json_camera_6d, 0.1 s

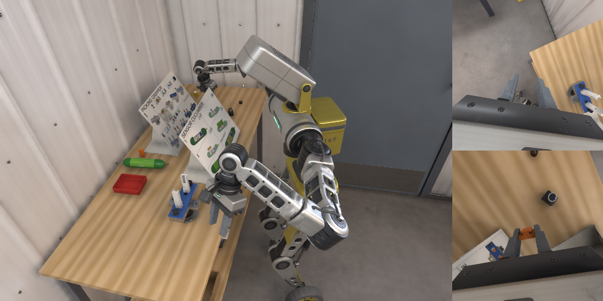R -84 -300 1828, 26 65 71, 81 26 -53, 27. L -21 201 862, -18 87 45, -61 -46 64, 37. Base. Camera 1883, -7 -77 -63
{"right": {"position": [-0.084, -0.300, 1.828], "rotation": [0.530, -0.712, 0.460, 0.807, 0.257, -0.533], "gripper": 0.027}, "left": {"position": [-0.021, 0.201, 0.862], "rotation": [-0.769, 0.161, -0.618, -0.613, -0.458, 0.644], "gripper": 0.037}, "base": [0.000, 0.000, 0.000]}

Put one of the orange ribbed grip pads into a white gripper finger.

{"right": {"position": [-0.117, -0.296, 1.797], "rotation": [0.416, -0.720, 0.556, 0.886, 0.183, -0.426], "gripper": 0.000}, "left": {"position": [-0.020, 0.201, 0.862], "rotation": [-0.769, 0.161, -0.618, -0.613, -0.459, 0.643], "gripper": 0.037}, "base": [0.000, 0.000, 0.000]}
